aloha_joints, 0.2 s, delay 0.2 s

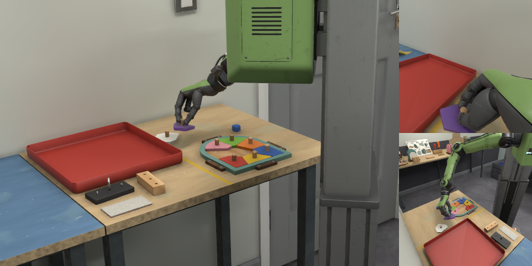R joints -41 73 80 13 111, 373 -524 84, 28 41 -87, 89 -46 8, 7, tips 15 34 124, 24 57 126, 7 57 126, -10 41 61. Torso joints 787. Base. Camera -103 1301 727, 21 -91 -34, -98 -21 -4
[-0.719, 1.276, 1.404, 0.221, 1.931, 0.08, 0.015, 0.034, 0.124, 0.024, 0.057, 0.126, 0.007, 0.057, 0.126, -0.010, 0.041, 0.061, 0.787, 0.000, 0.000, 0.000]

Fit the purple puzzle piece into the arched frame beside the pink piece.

[-0.854, 1.375, 1.362, 0.527, 1.869, 0.00, 0.015, 0.039, 0.123, 0.023, 0.054, 0.125, 0.006, 0.055, 0.125, -0.010, 0.041, 0.061, 0.787, 0.000, 0.000, 0.000]
